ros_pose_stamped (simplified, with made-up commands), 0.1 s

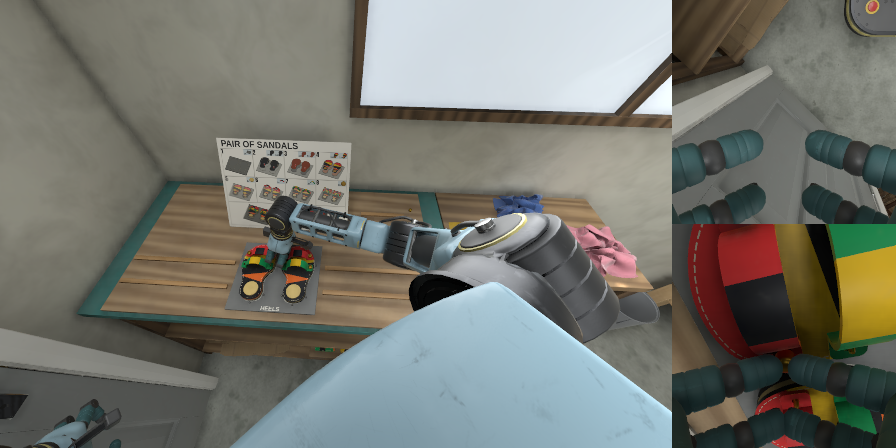R 517 -160 891, 17 13 -98, -58 82 1, 2, tips 19 -8 109, 19 10 109, -19 6 108, -19 -6 108. L 343 315 962, 17 0 -98, -98 0 -17, 22, tips 19 19 109, 19 -19 109, -19 -19 109, -19 19 109. Base. Head -40 53. Camera 110 -48 1564, 46 -39 -80, -64 -77 0
right_pose: {position: {x: 0.5169, y: -0.1603, z: 0.8914}, orientation: {x: -0.300, y: 0.948, z: 0.036, w: 0.099}}
right_gripper: {position: 0.0022}
right_thumb: {thumb_x: 0.0186, thumb_y: -0.0084, thumb_z: 0.1085}
right_index: {index_x: 0.0186, index_y: 0.0101, index_z: 0.1086}
right_middle: {middle_x: -0.0186, middle_y: 0.0057, middle_z: 0.1084}
right_ring: {ring_x: -0.0186, ring_y: -0.0058, ring_z: 0.1081}
left_pose: {position: {x: 0.3428, y: 0.3151, z: 0.9617}, orientation: {x: -0.703, y: 0.706, z: -0.061, w: 0.062}}
left_gripper: {position: 0.0215}
left_thumb: {thumb_x: 0.0186, thumb_y: 0.0189, thumb_z: 0.1091}
left_index: {index_x: 0.0186, index_y: -0.0188, index_z: 0.1089}
left_middle: {middle_x: -0.0186, middle_y: -0.0185, middle_z: 0.1086}
left_ring: {ring_x: -0.0186, ring_y: 0.0186, ring_z: 0.1086}
base: {forward: 0.0000, left: 0.0000, turn_left: 0.000}
head: {pan: -0.697, tilt: 0.926}

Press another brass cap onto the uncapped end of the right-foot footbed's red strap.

right_pose: {position: {x: 0.5165, y: -0.1603, z: 0.8947}, orientation: {x: -0.300, y: 0.948, z: 0.035, w: 0.098}}
right_gripper: {position: 0.0122}
right_thumb: {thumb_x: 0.0185, thumb_y: -0.0144, thumb_z: 0.1085}
right_index: {index_x: 0.0186, index_y: 0.0161, index_z: 0.1086}
right_middle: {middle_x: -0.0186, middle_y: 0.0107, middle_z: 0.1074}
right_ring: {ring_x: -0.0186, ring_y: -0.0098, ring_z: 0.1071}
left_pose: {position: {x: 0.3430, y: 0.3152, z: 0.9614}, orientation: {x: -0.703, y: 0.706, z: -0.061, w: 0.063}}
left_gripper: {position: 0.0213}
left_thumb: {thumb_x: 0.0186, thumb_y: 0.0189, thumb_z: 0.1090}
left_index: {index_x: 0.0186, index_y: -0.0194, index_z: 0.1087}
left_middle: {middle_x: -0.0186, middle_y: -0.0182, middle_z: 0.1085}
left_ring: {ring_x: -0.0186, ring_y: 0.0182, ring_z: 0.1085}
base: {forward: 0.0000, left: -0.0001, turn_left: 0.000}
head: {pan: -0.695, tilt: 0.926}
